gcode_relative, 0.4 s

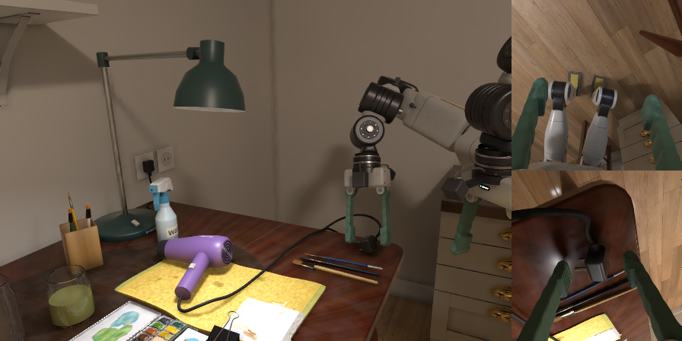R 503 -325 38, 15 34 -93, -57 80 20, 70. L 458 -28 115, -9 0 -100, 0 -100 0, 124. Camera 946 408 441, -23 -94 -27, -97 25 -4

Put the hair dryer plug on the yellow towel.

T1 G91 G1 X2.0 Y3.8 Z-11.3 A0.0 B0.0 C0.0 S49.5
T2 G91 G1 X0.0 Y-0.1 Z0.0
